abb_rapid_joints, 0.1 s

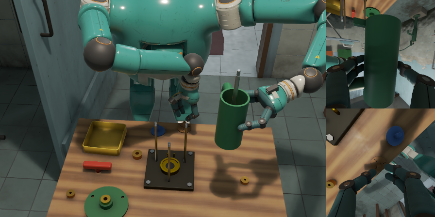R joints 127 24 -94 111 -81 72 69, 307 70 70, -8 -7 -99, -74 -66 11, 18, tips 0 -18 146, 12 17 147, -12 17 147. L joints 117 95 -97 104 10 36 -7, 574 180 310, 36 -91 -22, 93 37 0, 67, tips 0 43 145, 12 -40 146, -12 -42 147. Torso joints 373. Base. Camera 1347 -26 1049, -74 1 -67, 3 100 -1
T_ROB_R: MoveAbsJ [127.0,23.6,-93.6,110.7,-80.7,72.1,68.7], vmax, fine, tool0;
T_ROB_R: g_MoveTo 17.9;
T_ROB_R: Set_thumb [0.0,-18.2,145.5];
T_ROB_R: Set_index [11.5,16.6,146.7];
T_ROB_R: Set_middle [-11.5,17.1,146.8];
T_ROB_L: MoveAbsJ [116.9,95.4,-96.7,104.1,10.2,35.8,-7.2], vmax, fine, tool0;
T_ROB_L: g_MoveTo 66.5;
T_ROB_L: Set_thumb [0.0,42.6,145.0];
T_ROB_L: Set_index [11.5,-40.5,146.4];
T_ROB_L: Set_middle [-11.5,-41.5,146.6];
Set_torso [372.9];
Set_base [0.0,0.0,0.0];

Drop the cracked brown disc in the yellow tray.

T_ROB_R: MoveAbsJ [127.0,23.8,-93.7,111.0,-81.0,71.9,68.9], vmax, fine, tool0;
T_ROB_R: g_MoveTo 17.8;
T_ROB_R: Set_thumb [0.0,-17.6,145.8];
T_ROB_R: Set_index [11.5,16.7,146.6];
T_ROB_R: Set_middle [-11.5,17.2,146.8];
T_ROB_L: MoveAbsJ [117.2,95.6,-96.7,104.3,10.1,35.9,-6.6], vmax, fine, tool0;
T_ROB_L: g_MoveTo 52.0;
T_ROB_L: Set_thumb [0.0,-4.6,127.3];
T_ROB_L: Set_index [11.5,-0.5,134.4];
T_ROB_L: Set_middle [-11.5,-0.4,134.6];
Set_base [0.0,-0.1,0.0];
